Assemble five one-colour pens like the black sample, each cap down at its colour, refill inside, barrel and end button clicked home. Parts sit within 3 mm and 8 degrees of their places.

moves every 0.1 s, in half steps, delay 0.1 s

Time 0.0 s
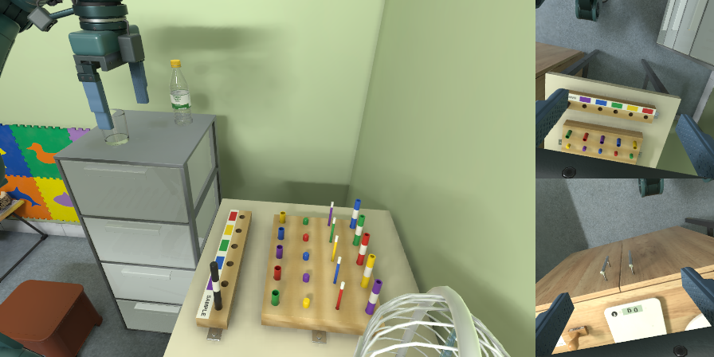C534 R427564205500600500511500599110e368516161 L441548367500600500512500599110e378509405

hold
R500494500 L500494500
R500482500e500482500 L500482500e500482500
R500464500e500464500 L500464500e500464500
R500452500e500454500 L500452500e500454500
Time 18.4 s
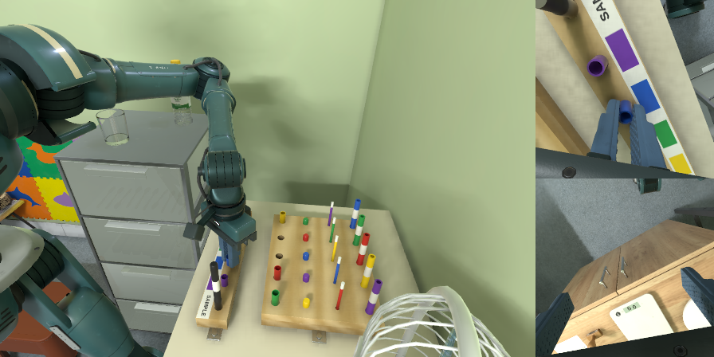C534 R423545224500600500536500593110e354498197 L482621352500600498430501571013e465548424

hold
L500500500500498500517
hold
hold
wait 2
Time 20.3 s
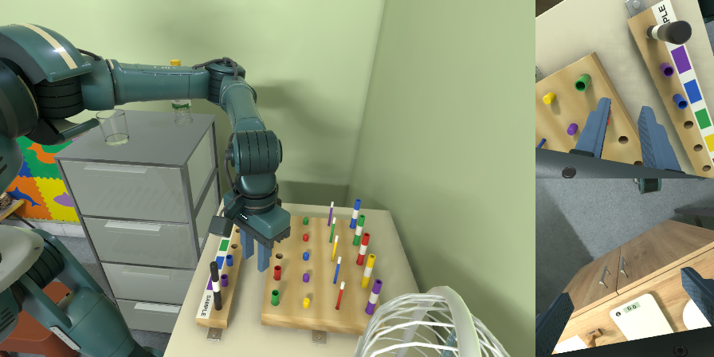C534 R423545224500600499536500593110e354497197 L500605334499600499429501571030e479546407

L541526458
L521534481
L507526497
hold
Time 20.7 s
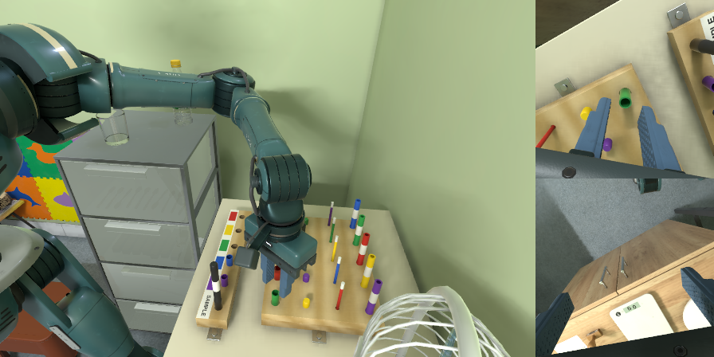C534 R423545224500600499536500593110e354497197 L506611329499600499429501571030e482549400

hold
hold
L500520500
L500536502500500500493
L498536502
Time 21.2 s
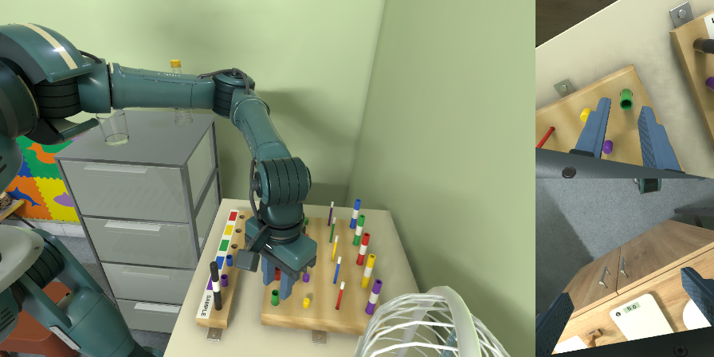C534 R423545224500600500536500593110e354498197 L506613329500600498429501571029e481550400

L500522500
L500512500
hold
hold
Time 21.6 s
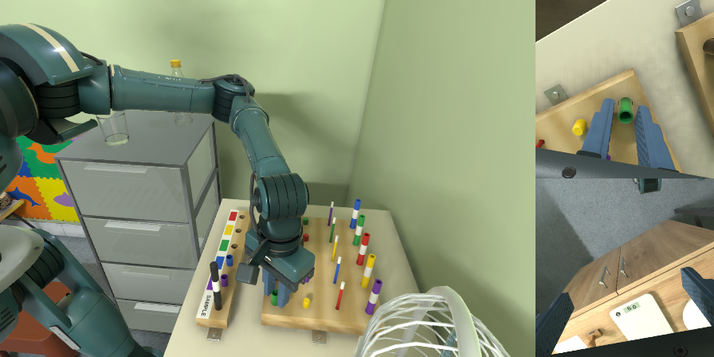C534 R423545224500600500536500593110e354497197 L506618329500600498429501571023e481551400

L500498500500500500478
hold
hold
hold
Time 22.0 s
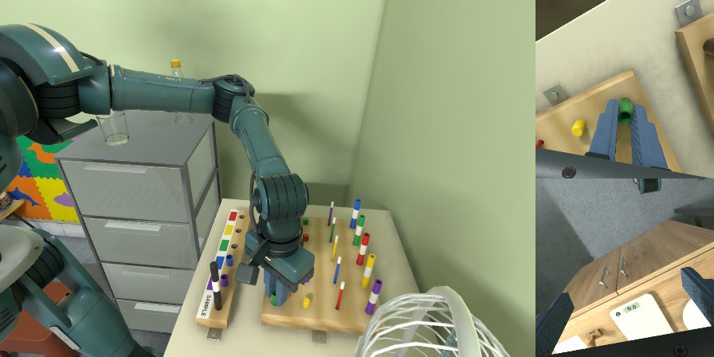C534 R423545224500600500536500593110e354497197 L506618329500600498429501571013e481551400

hold
hold
L500470502
L495442507
L482434528
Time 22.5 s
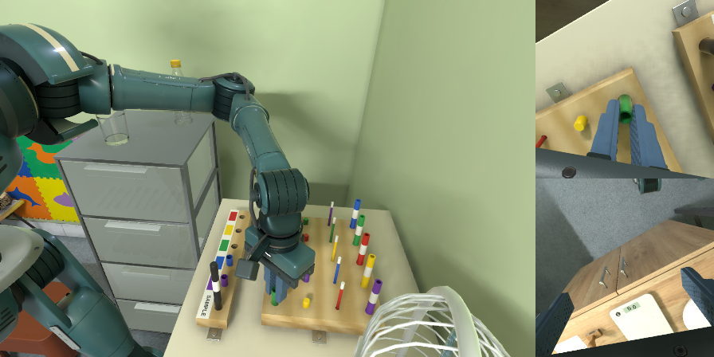C534 R423545224500600500536500593110e354497197 L505612329500600498429501571013e481549401

L465446553
L454468576
L446490589
L441504594
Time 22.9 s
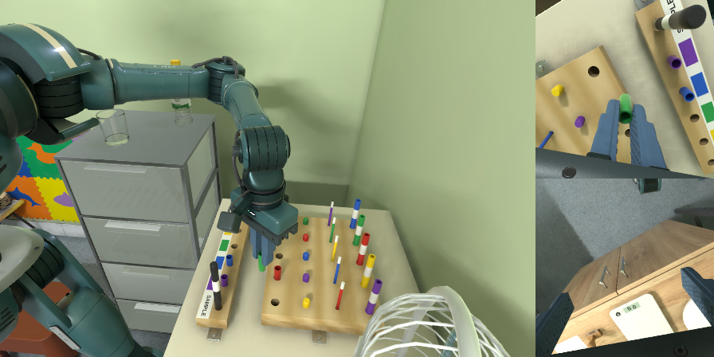C534 R423545224500600500536500593110e354497197 L498604341500600498429501571013e476545411

L441510592
L446520585
L454530572
L471538546
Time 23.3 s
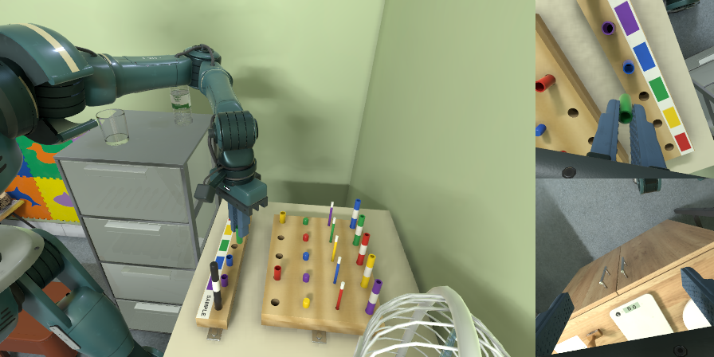C534 R423545224500600500536500593110e354498197 L485608362500600498429501571013e457542432

L487538520
L499524506
hold
L500500500
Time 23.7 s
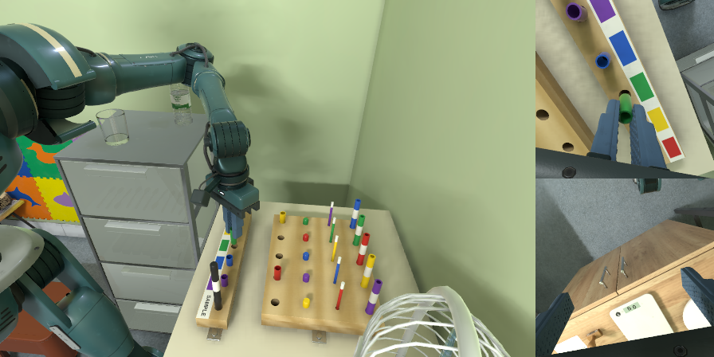C534 R423545224500600500536500593110e354498197 L484613365500600499429501571013e455542433

hold
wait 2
L502508500
L502514500
L500518500
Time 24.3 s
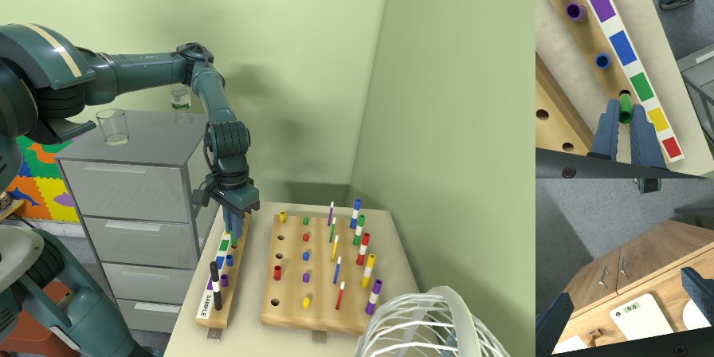C534 R423545224500600500536500593110e354497197 L484614365500600499429501571013e455543433

L500520500
L500522500
L500524500
L500522500
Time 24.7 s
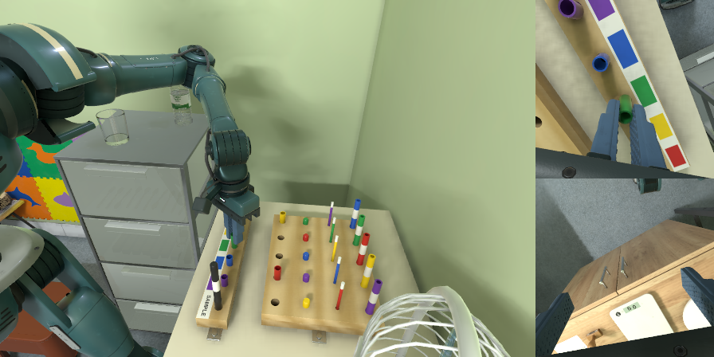C534 R423545224500600500536500593110e354497197 L484618365500600499429501571013e456544432

L500516500
hold
L500502500
hold
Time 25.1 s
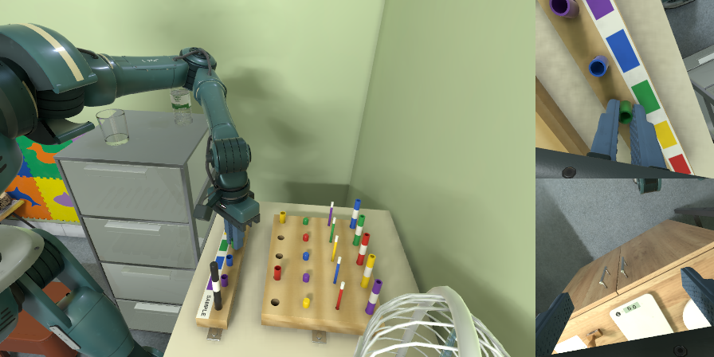C534 R423545224500600500536500593110e354497197 L484621365500600499429501571013e456544432

hold
L500502500500500500517
hold
hold
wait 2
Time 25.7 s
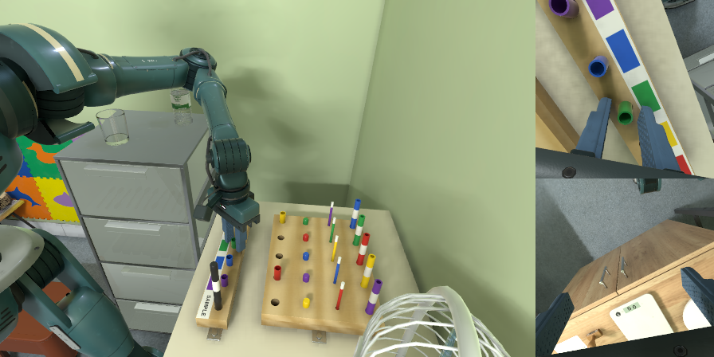C534 R423545224500600500536500593110e354498197 L484621365500600499429501571030e456545432

hold
L505468505
L515438510
L536426526
L558434543
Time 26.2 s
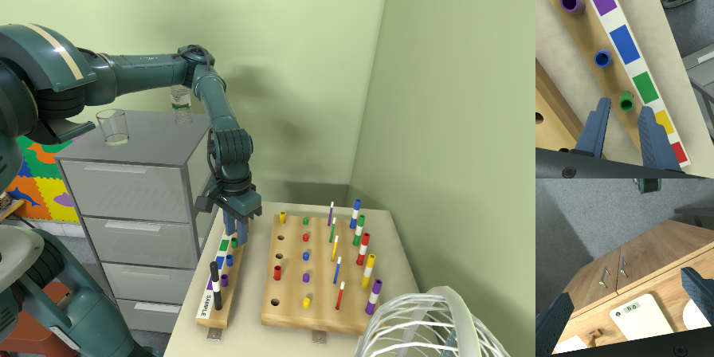C534 R423545224500600500536500593110e354497197 L486613366500600499429501571030e454542434

L578452557
L586472562
L582496557
L571516549
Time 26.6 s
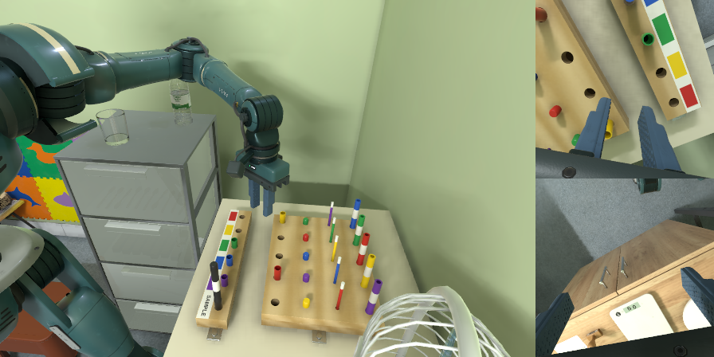C534 R423545224500600500536500593110e354497197 L502604378500600498429501571030e453540435

L544532531
L520538515
L506526503500502498500
L500510500
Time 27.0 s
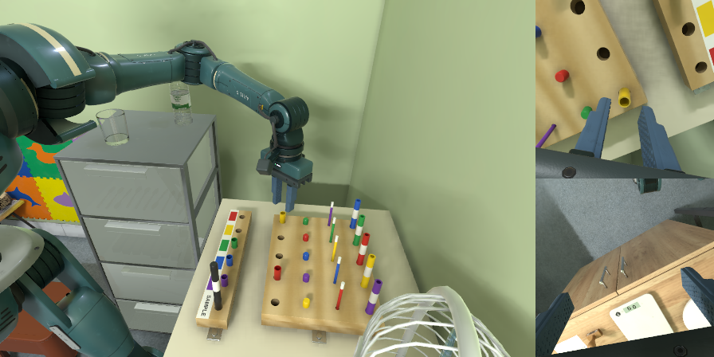C534 R423545224500600500536500593110e354498197 L510610384500600499429501571030e455542433

hold
hold
L500518500e507496497
L500534502500500500493
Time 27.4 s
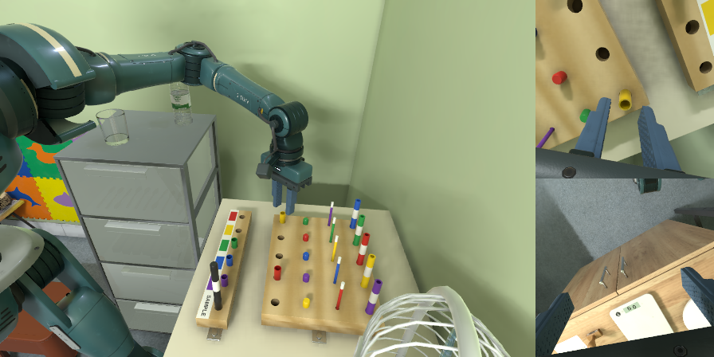C534 R423545224500600500536500593110e354498197 L510611384500600499430501571030e455541433

L502534500
L500524500
L500512500
hold
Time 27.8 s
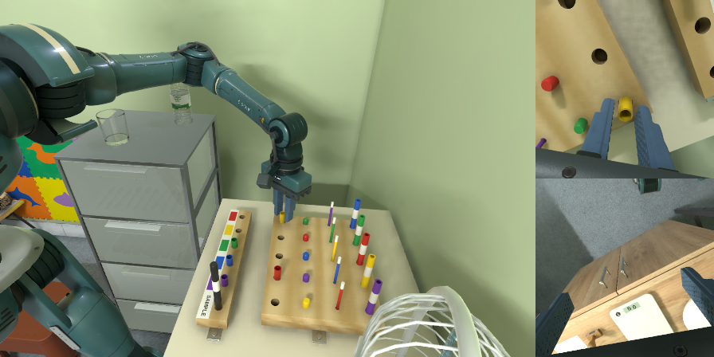C534 R423545224500600500536500593110e354498197 L510617384500600499430501571023e456542433

hold
L500500500500500500477
hold
hold
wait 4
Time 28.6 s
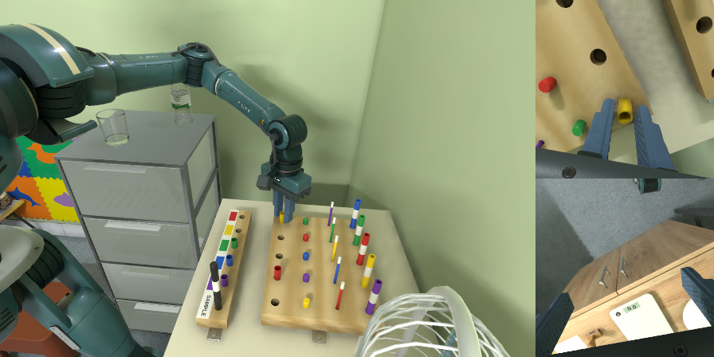C534 R423545224500600500536500593110e354498197 L510618384500600499430501571014e456542433

hold
hold
hold
L498476500
L492452497
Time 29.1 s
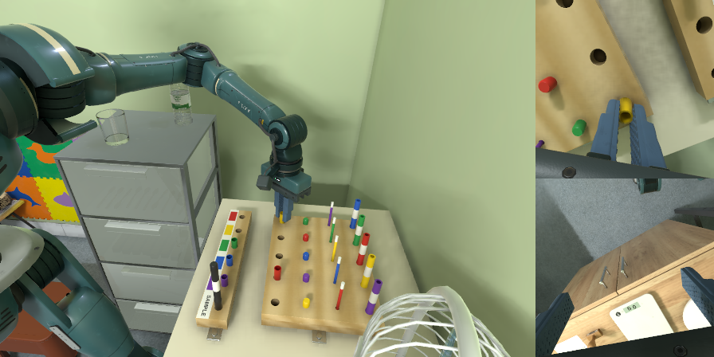C534 R423545224500600500536500593110e354498197 L510616384500600499430501571013e456542433

L469448491
L444458485
L420474480
L409490476
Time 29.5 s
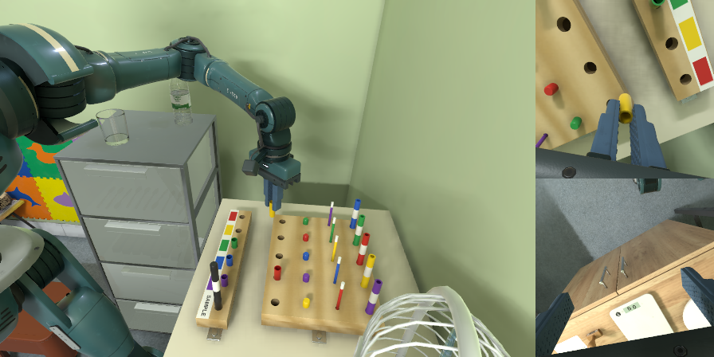C534 R423545224500600500536500593110e354498197 L500607381501600499430501571013e450539437

L413508476
L428520481
L459530490
L484534496
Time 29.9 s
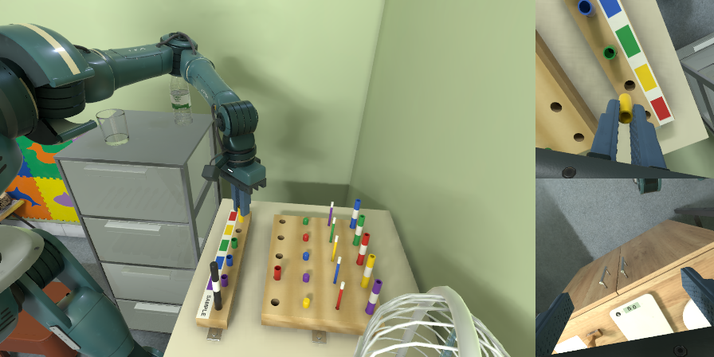C534 R423545224500600500536500593110e354498197 L485610377501600499430501571013e445538439

L498522500
L500508500
hold
hold
L502506502
